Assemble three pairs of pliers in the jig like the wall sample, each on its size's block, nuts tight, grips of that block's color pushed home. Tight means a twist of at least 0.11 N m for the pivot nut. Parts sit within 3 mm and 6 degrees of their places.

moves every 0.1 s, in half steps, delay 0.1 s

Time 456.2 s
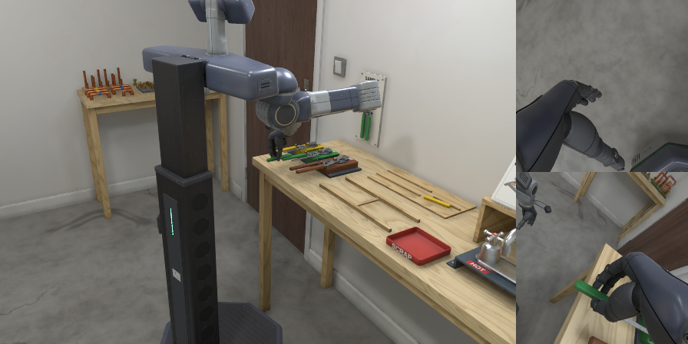C525 R520678669500600500452500588012t515532625i524558626m506559625r490543556l478542551e586598596 L406783696526588459549452427096t515512623i521394624m504394625r487393622l472396602e437672651

Ri498493498m500495498l500500499
hold
hold
hold
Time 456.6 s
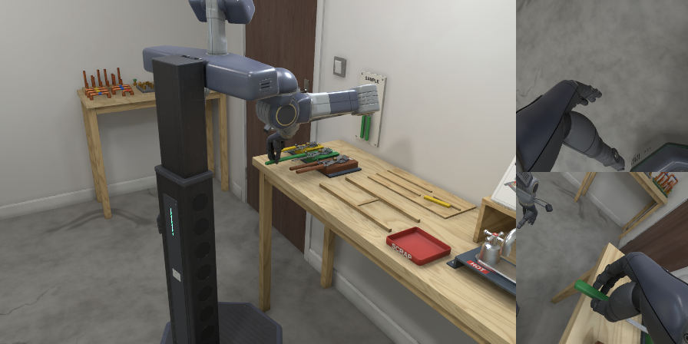C525 R520679669500600500452500587012t515532625i523559626m506559625r490543556l478542551e586599597 L406783695526588460549452427096t515512623i521394624m504394625r487393622l472396602e437672651

hold
R501500496
R503500497
hold
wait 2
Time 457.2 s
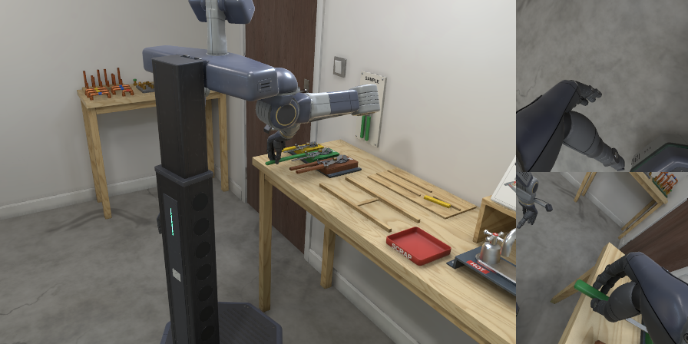C525 R520679669500600500452500587012t515532625i523559626m506559625r490543556l478542551e586599597 L406783695526588460549452427096t515512623i521394624m504394625r487393622l472396602e437672651

R500504494
R500512492502500501500
R502514494
R506510500500502500500
R512504503
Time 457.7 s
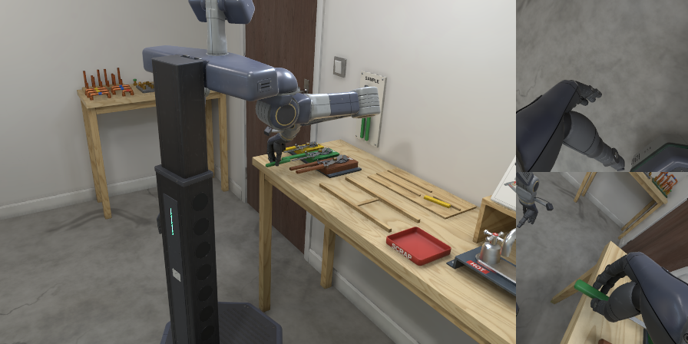C525 R521682668500600500452500588012t515532625i523559626m506559625r490543556l478542551e587601596 L406783695526588460549452427096t515512623i521394624m504394625r487393622l472396602e437672651

R514502504
R515500506
R515498506
R522498512e499488504
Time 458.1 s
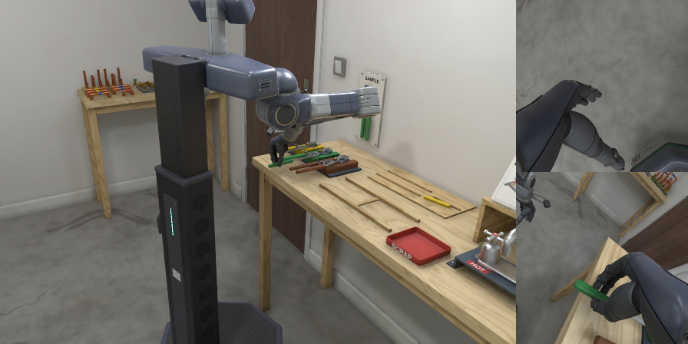C525 R523682670500600500452500588012t515532625i523558626m506559625r490543556l478542551e587600595 L406783695526588460549452427096t515512623i521394624m504394625r487393622l472396602e437672651

R533498517e498484501
R540498521e502486494
R543498524e502500492
R545500524e504510491
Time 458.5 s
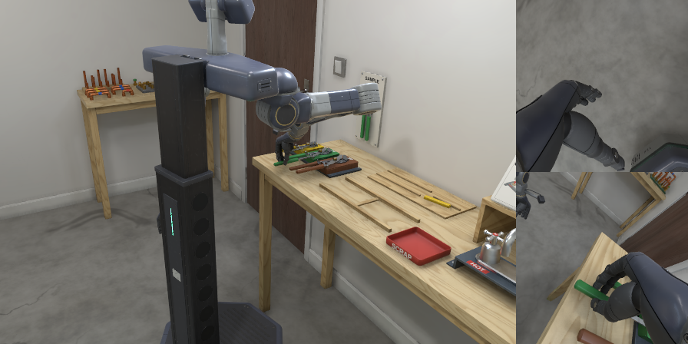C525 R531682674500600500452500588012t515532625i523558626m506559625r490543556l478542551e587598595 L406783696526588460549452427096t515512623i521394624m504394625r487393622l472396602e438673651

R546500522e505514489
R541500519
R531498516t500513496
R518498509
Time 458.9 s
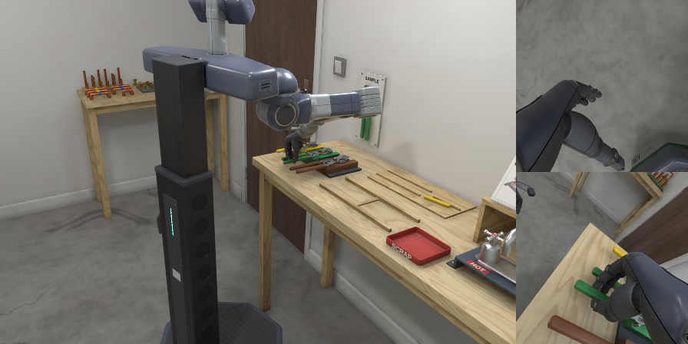C525 R540682679499600500452500588012t515532625i523558626m506559625r490543556l478542551e588601593 L406783696526588460549452427096t515512623i521394624m504394625r487393622l472396602e438673651

hold
hold
hold
Rt501506498i500497499m500498499
Rt501500500i500499500m500499500
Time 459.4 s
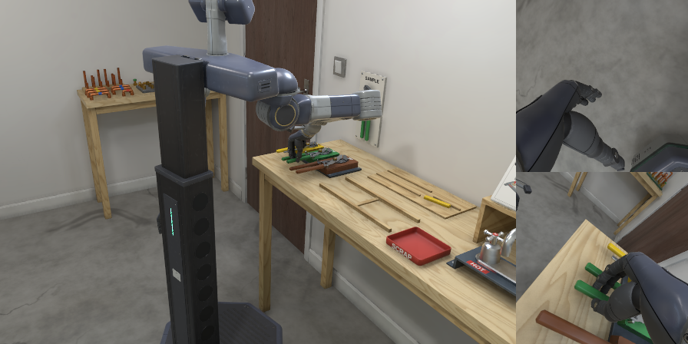C525 R542682680500600500452500588012t514532625i523559626m506559625r490543556l478542551e588602593 L406783695526588460549452427096t515512623i521394624m504394625r487393622l472396602e438673651

Rt500499500i500502500m500501500
Rt500497500i500503500m500503500
Rt500497500i500504500m500504500
Rt500496500i500506500m500505500r500499502l500499501
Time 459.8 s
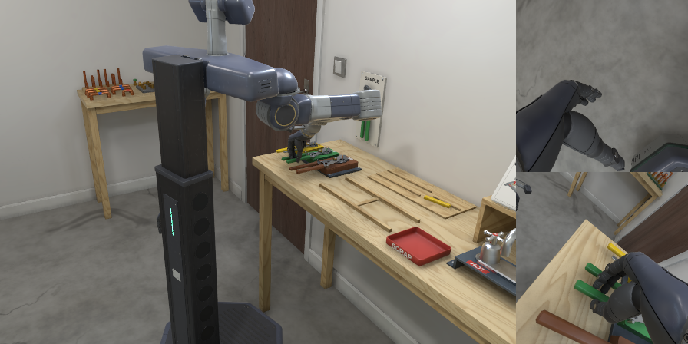C525 R542682680500600500452500588018t515529625i524562626m506562625r490543556l478542551e588602593 L406783695526588460549452427096t515512623i521394624m504394625r487393622l472396602e438673651

Rt500499500i500504500m500503500r500496504l501498505
Rr500499505l501499504
Rr500499503l501498504
Rr500501505l501499504
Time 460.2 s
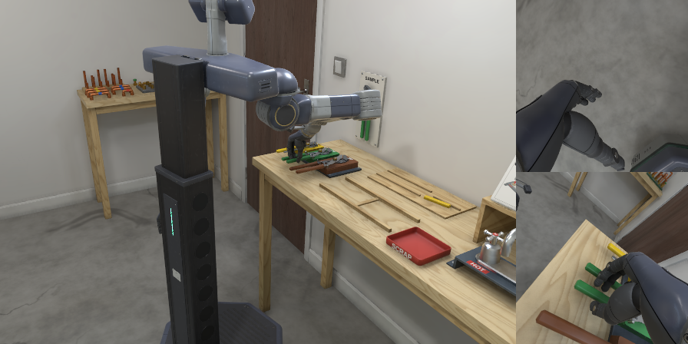C525 R542682680500600500452500588022t515528625i524565626m506565626r490541560l478540555e588602593 L406783695526588460549452427096t515512623i521394624m504394625r487393622l472396602e438673651

R484500490l500499504
R455500474l500501503
R437498463502498499500r500500502l500500502e493466517
R436498460e493468517
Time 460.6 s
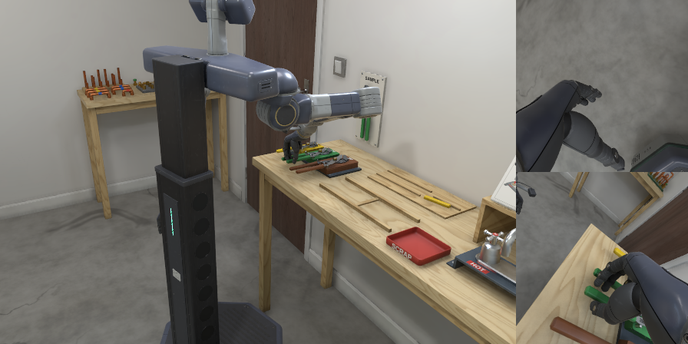C525 R534682676500600501452500588022t515528625i524565626m506565626r490541564l478539559e587598595 L406783695526588460549452427096t515512623i521394624m504394625r487393622l472396602e438673651

R453500467500498500500t500506500i500493500m500495500r500499502e495484511
R478502480e499496502
R499502487t500506500i500493500m500494500e501496498
R505502489t500506500i500492500m500494500e504498491
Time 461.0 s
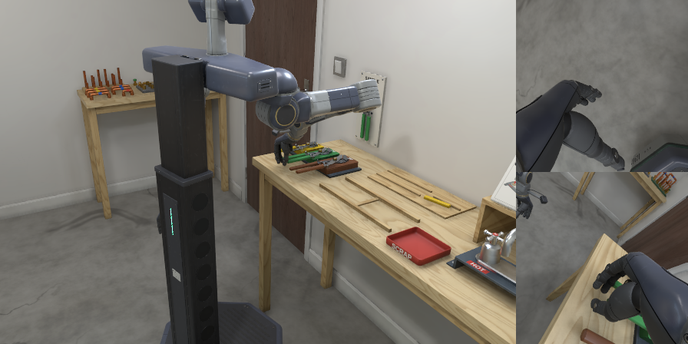C525 R528682671500600501451500587011t515533625i524559626m506560626r490540566l478539560e587595596 L406783695526588459549452427096t515512623i521394624m504394625r487393622l472396602e438673651

R506500491t500506500i500493500m500494500
Rt500506500i500493499m500494500
R504498499t500506500m500494500
R506500502t501506498i499496498m500497498
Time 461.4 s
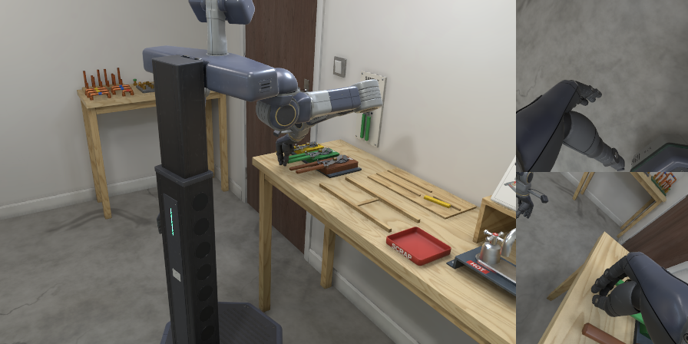C525 R529683670500600501451500587000t515540625i524551626m506553626r490540566l478539560e587595595 L406783695526588460549452427096t515512623i521394624m504394625r487393622l472396602e438673651

R508500502t502517493i498491497m499492496r500500498l500501498
R510500503t504529485i496486493m499487492r500500497l501500497
R513498506t503522490i497489495m499490495l501501497
R517498507t502511496i498494498m501495498r500500497l501501497
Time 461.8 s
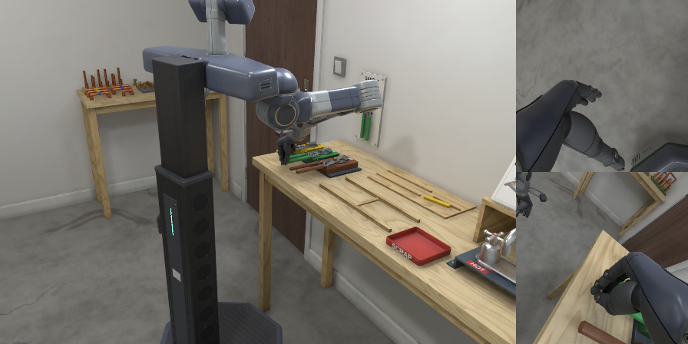C525 R530683671499600500451499587000t514548622i524549625m503549623r490540564l479539557e587595595 L405783695526588460549452427096t515512623i521394624m504394625r487393622l472396602e438673651

R527498509t501499501i499499500m503501501r500500497
R532498513t500497501i499499500m501502501r500500497l500500498
R536498514r500500497l500500498
R541498517t499499499r500501498e502502494
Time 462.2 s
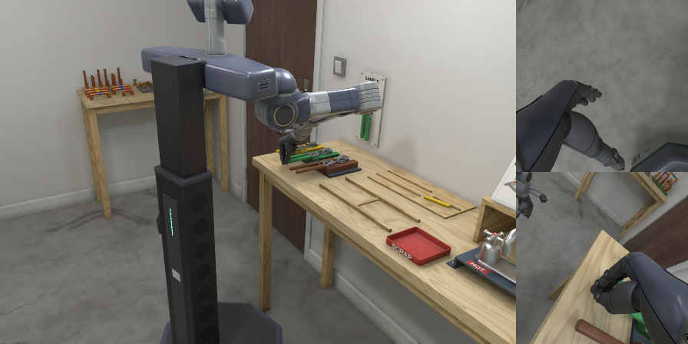C525 R532682671499600499450500587000t516545623i525551626m507551625r490540560l479540554e588597593 L405783695526588460549452427096t515512623i521394624m504394625r487393622l472396602e438673651

R546498522l500501500e504500491
R551500526r500501500l500500501
R557500527r500500501
R558500530
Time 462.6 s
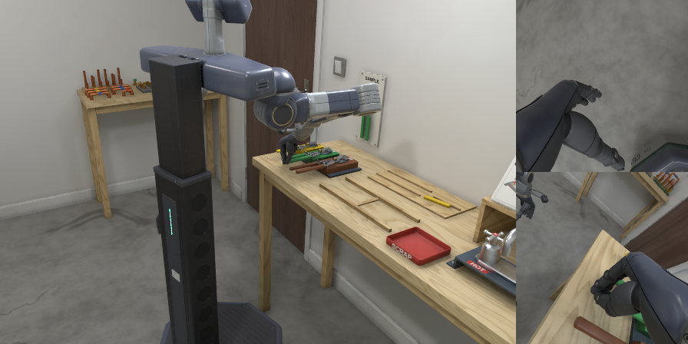C525 R532682671498600498449500586000t515544622i524550626m508553626r490541560l478540554e588598592 L405783695526588460549452427096t515512623i521394624m504394625r487393622l472396602e437672651

R560500532i500499500m498498499
hold
hold
R539500525
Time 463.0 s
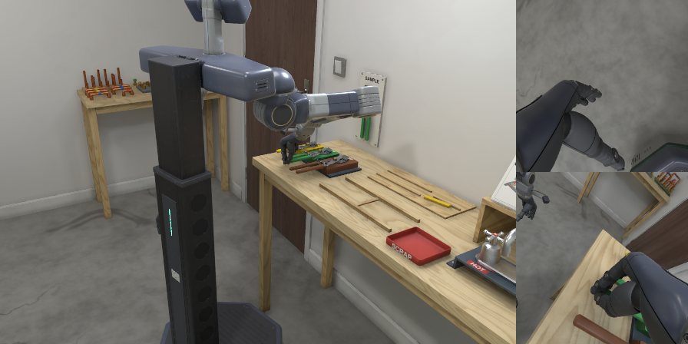C525 R533682671497600498448500586000t514544623i524550626m508555626r490541560l478540555e588599592 L405783695526588460549452427096t515512623i521394624m504394625r487393622l472396602e437672651

R523502516m497496498
R510502511t501501500e494472513
R497502503e494470515
R492500498e492480516
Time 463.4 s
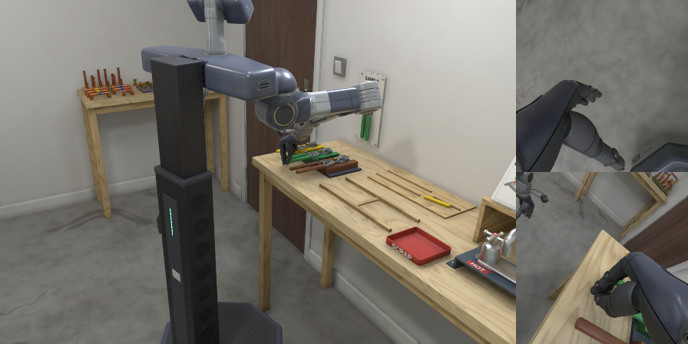C525 R531683671500600500450500587000t514543623i524549625m506552625r490541560l478540555e587595595 L406783696526588460549452427096t515512623i521394624m504394625r487393622l472396602e438673651

R487494493e496486507
R491470494t501497500i501504500m500503500r499500502l501500501e498474499
R500444492t501489501i501511501m500509500l501499503
R535440476500504500500t501484501i501517501m500513500r500500502l501498503
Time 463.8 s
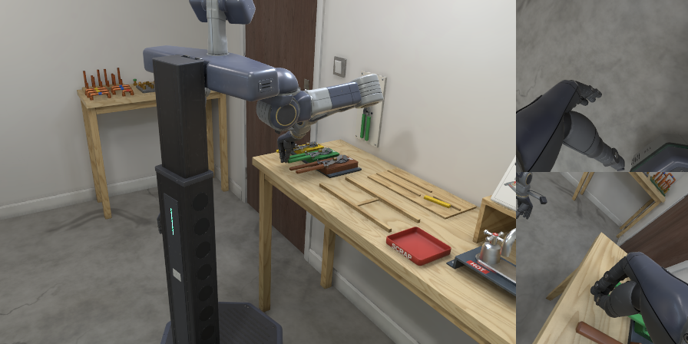C525 R530676671500600501451500587000t514540623i525552626m505555625r490541562l479540556e587589594 L406783696526588459549452427096t515512623i521394624m504394625r487393622l472396602e438672651

R568452460500508500500i501517501m500512501r500500502l500499503
R590472449500514500500i499509499r500500502e518484408
R595492446500520500500m501502500r500500502e514492407
R597498447500524500500t500500501r500500502l500500501e508498407
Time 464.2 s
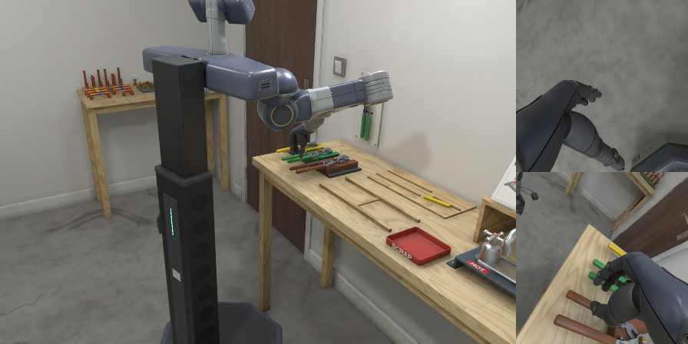C525 R548670661500600501460499592024t515527624i524566626m506566626r490541564l479539559e591585575 L406783695526588460549452427096t515512623i521394624m504394625r487393622l472396602e438673651

R597500447500526500500e503498412
R597500447500528500500e497498418
R596500449500530500500r500499501e492496421
R596500449498532499500e489498433
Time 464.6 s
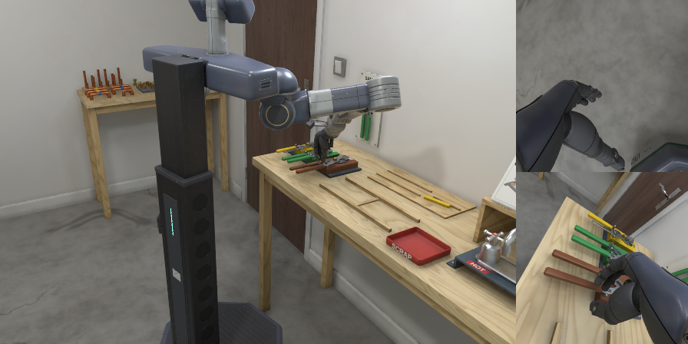C525 R569670649500600501480499598024t515527625i524566626m506566625r490541566l478539559e590584556 L406783695526588460549452427096t515512623i521394624m504394625r487393622l472396602e437673651

R597500447498532499500e486498436
R597498447500534500500e484498442
R597500447500534500500e483498446
R596498449501534498500
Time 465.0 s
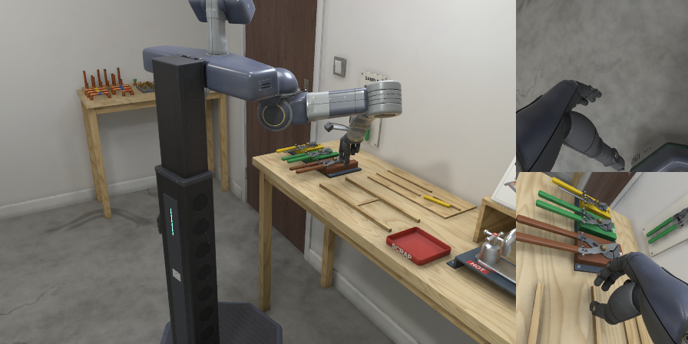C525 R590670638500600501506499600024t515527625i524566626m506566625r490540566l478539559e586584542 L406783695526588460549452427096t515512623i521394624m504394625r487393622l472396602e437672651

R596500449499534498500
R596498449498534499500e487500470
R596498449500534500500e490502477
R596500449500534500500e491504479
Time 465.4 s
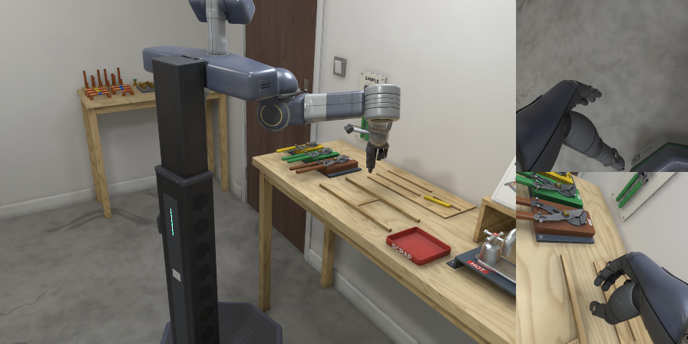C525 R612670627500600500531500595024t515527625i524566626m506566625r490540566l478539559e583585535 L406783695526588460549452427096t515512623i521394624m504394625r487393622l472396602e438673651

R596500449500532500500e495510486
R596498449501530498500e497514489
R596498449501530498500e500516494
R596502449500528500500e504522501
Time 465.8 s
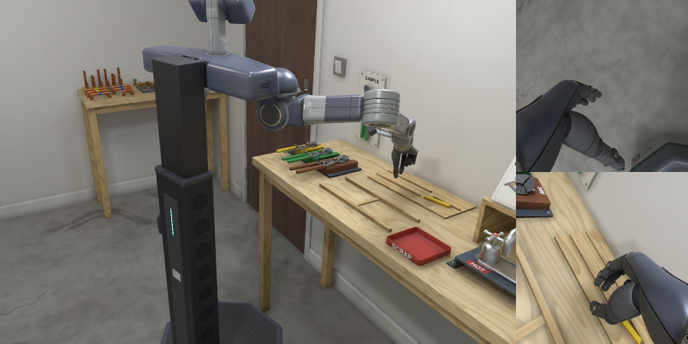C525 R633670615500600500553500585024t515527625i524566626m506566625r490540566l478539559e582588532 L406783695526588460549452427096t515512623i521394624m504394625r487393622l472396602e437672651

R594504448498524499500e507528506
R589518453499520498500e510540511
R580532457501516498500e510544515
R553542471
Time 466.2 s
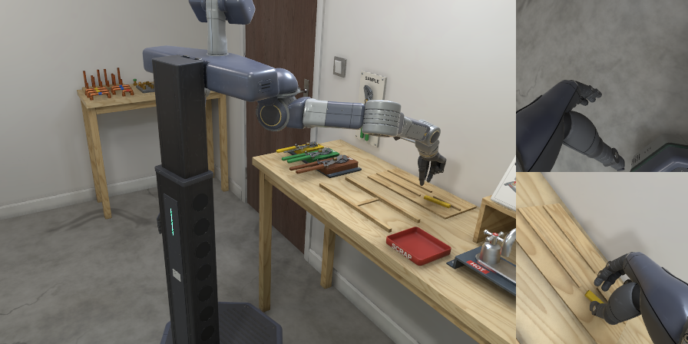C525 R653674605500600500565500576024t515527625i524566626m506566625r490540566l478539559e584596534 L406783695526588460549452427096t515512623i521394624m504394625r487393622l472396602e438673651

R527542484
R508528494499502498500
R501508498
hold
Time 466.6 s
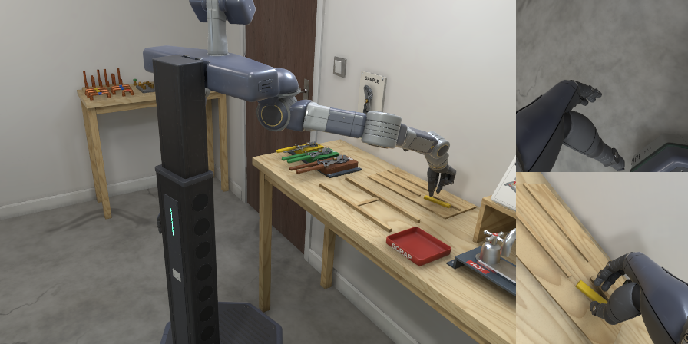C525 R657681603501600500567500575024t515527625i524566626m506566625r490540566l478539559e585602535 L406783695526588460549452427096t515512623i521394624m504394625r487393622l472396602e438673651

hold
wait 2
R498498501
hold
R496498501
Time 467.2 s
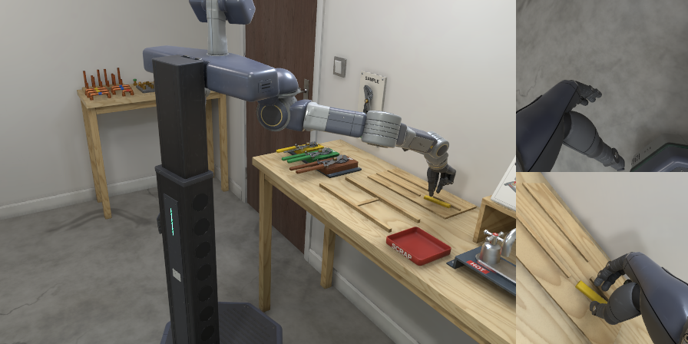C525 R657681603501600500567500575024t515527625i524566626m506566625r490540566l478539559e585602535 L406783695526588460549452427096t515512623i521394624m504394625r487393622l472396602e438673651

hold
hold
hold
R500506506502512501500
R503516513501522502500
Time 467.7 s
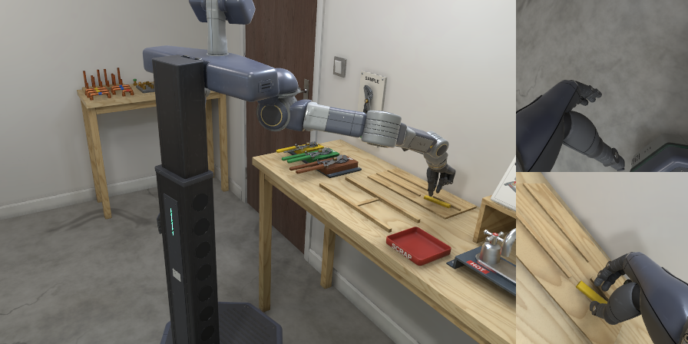C525 R657681603501600500567500574024t515527625i524566626m506566625r490540566l478539559e585601536 L406783695526588460549452427096t515512623i521394624m504394625r487393622l472396602e438673651

R503526513499518502500
R499530504
R493520496501498498500
R490506489501490498500
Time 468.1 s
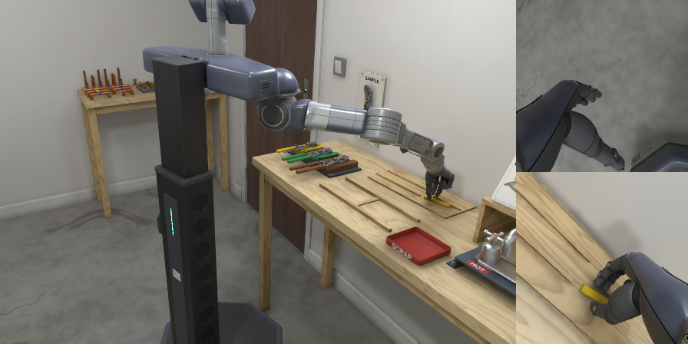C525 R657687605499600500574501567024t515527625i524566626m506566625r490540566l478539559e586602539 L406783695526588460549452427096t515512623i521394624m504394625r487393622l472396602e438673651

R489498489500488500500
R488498491500488500500
R487498493500488500500
R490498491500490500500
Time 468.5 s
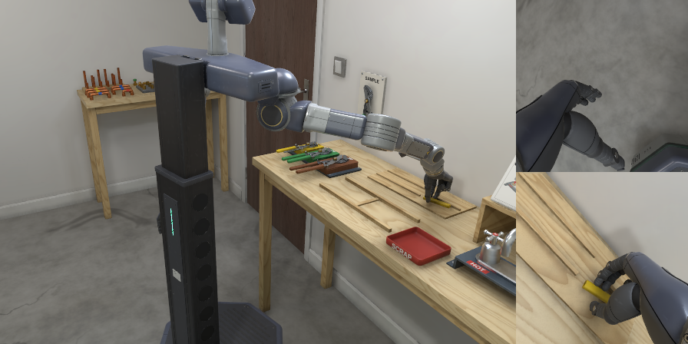C525 R655687603500600500568500573024t515527625i524566626m506566625r490540566l478539559e585605535 L406783695526588460549452427096t515512623i521394624m504394625r487393622l472396602e438673651

R493498494500494500500
hold
R501500504e502498507
R506500508e507500514
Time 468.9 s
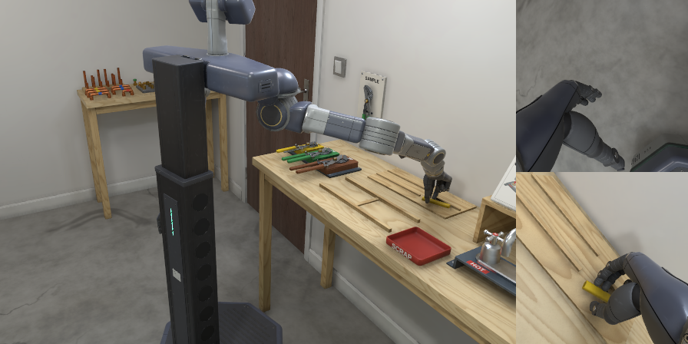C525 R654687602500600500566500575024t515527625i524566626m506566625r490540566l478539559e584606535 L406783695526588460549452427096t515512623i521394624m504394625r487393622l472396602e438673651

R505502505e505502512
R499506502
R498510499
R498508499
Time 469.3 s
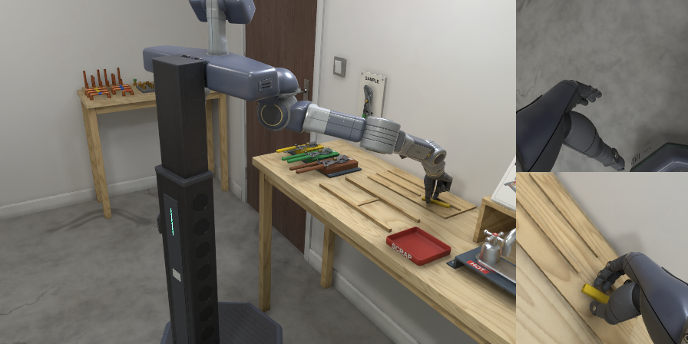C525 R655688603500600500566500575024t515527625i524566626m506566625r490540566l478539559e585607536 L406783695526588460549452427096t515512623i521394624m504394625r487393622l472396602e437672651

R498504499
Rt500500499
Rt500506500i500495500m500496500
Rt500506500i500494500m500495500
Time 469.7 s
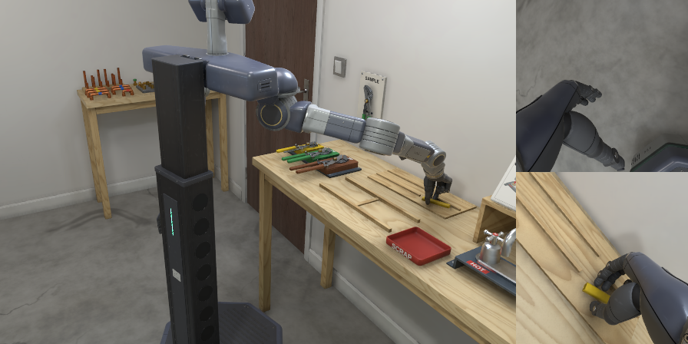C525 R655689603500600500566500575023t515527625i524566626m506565625r490540566l478539559e585607537 L406783695526588460549452427096t515512623i521394624m504394625r487393622l472396602e437672651

Rm500495500
Rt500508499i500494500m500495500
Rt500507499i500494500m500495500
Rt500502500i500494500m500499500
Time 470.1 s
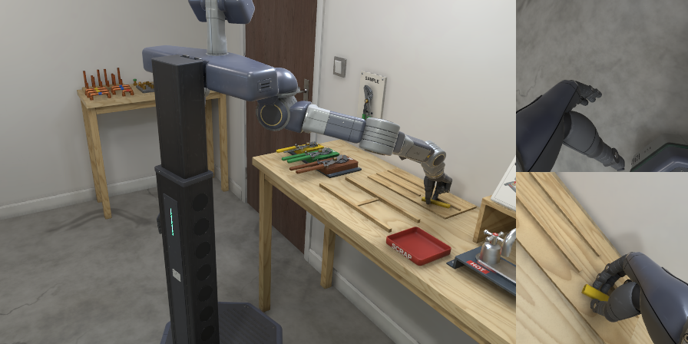C525 R655689603500600500566500575013t515531625i524559626m506560626r490540566l478539559e585607537 L406783695526588460549452427096t515512623i521394624m504394625r487393622l472396602e437672651

Rt501506498i499498499m500498499
Rt501511497i499497498m500497498r500501498l501501499
Rt501516495i498496497m499495497r500500497l501501497
Rt501514496i499495498
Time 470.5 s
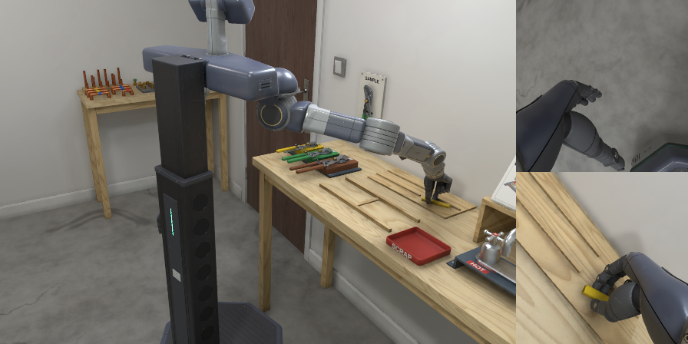C525 R655689603500600500566500575012t515532625i524559625m506560625r490540565l479539558e585607537 L406783695526588460549452427096t515512623i521394624m504394625r487393622l472396602e437672651

Rt501514496i499494498m499494498r500500497l501500497
Rm500494498r500500497l500500498
Rl500500498
Rr500500497l500500498
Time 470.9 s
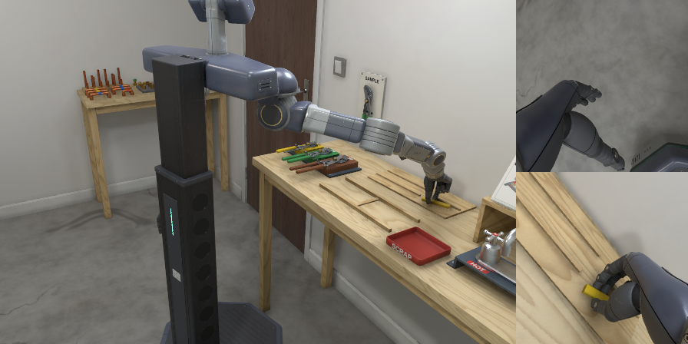C525 R655689603500600500566500575012t515532625i524559625m506559625r490540560l479540554e585607537 L406783695526588460549452427096t515512623i521394624m504394625r487393622l472396602e437672651

hold
Rr500501497l500501498
hold
R498498499
R498472499r500501498l500501498
R494440500
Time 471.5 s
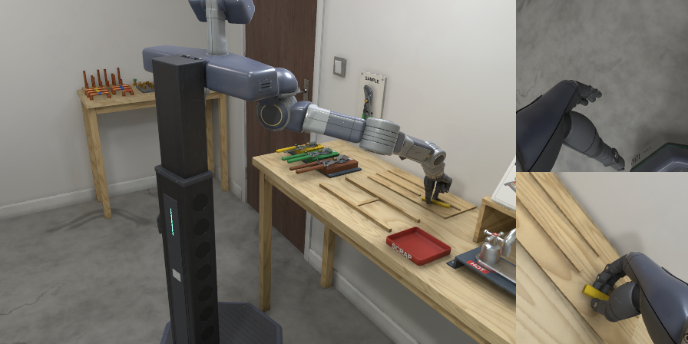C525 R655687603500600500566500576012t515533625i524559625m506560625r490541558l478541552e585606536 L406783695526588460549452427096t515512623i521394624m504394625r487393622l472396602e437672651

R473418507e495432480
R446414517500498500500r499501499e489416479 Le501502498
R423432525500488500500e485434477
R411456530500474500500e483462477
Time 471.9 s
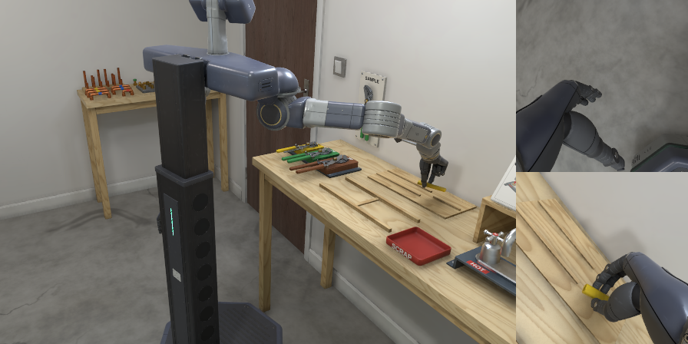C525 R645671607500600500563500578012t515533625i524559625m506560625r490542556l478541551e582591531 L406783695526588460549452427096t515512623i521394624m504394625r487393622l472396602e437673651

R418472530500450500500e488512476
R427484524499430502500e494550482
R434492522501422502500e502562492
R441496522502420501500e509552513
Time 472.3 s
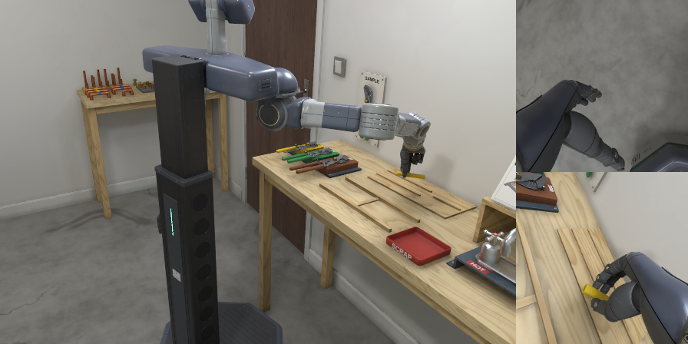C525 R629667613500600499522501598012t515533625i524559625m506560625r490542556l478541551e580597527 L406783695526588460549452427096t515512623i521394624m504394625r487393622l472396602e437672651

R443498520502420501500e516540527
R445498521499420502500e517530536
R447498519499422502500e521522545
R448500517500422500500e524512552
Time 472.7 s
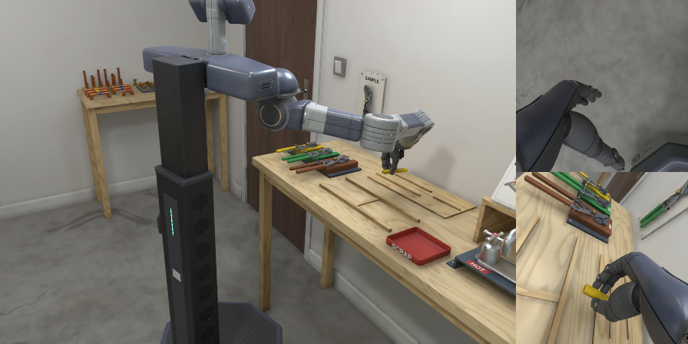C525 R616666618500600500457500590012t515533625i524559625m506560625r490542556l478541551e584604534 L406783695526588460549452427096t515512623i521394624m504394625r487393622l472396602e437673651

R448500517500420500500e525506560
R448498517500420500500e522506564
R448498517500422500500e520502565
R448500517500422500500e519496569
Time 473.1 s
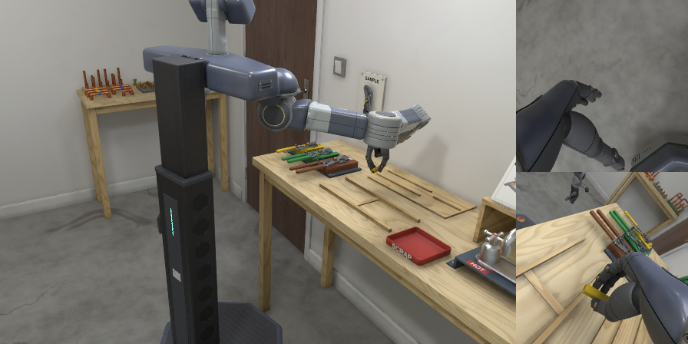C525 R606666621500600500417500556012t515533625i524559625m506560625r490542556l478541551e589604547 L406783695526588460549452427096t515512623i521394624m504394625r487393622l472396602e437672651

R445500519500422500500e517494571
R443498520500422500500e511494567
R439498521498422499500e507494568
R435498520498424499500e506494572
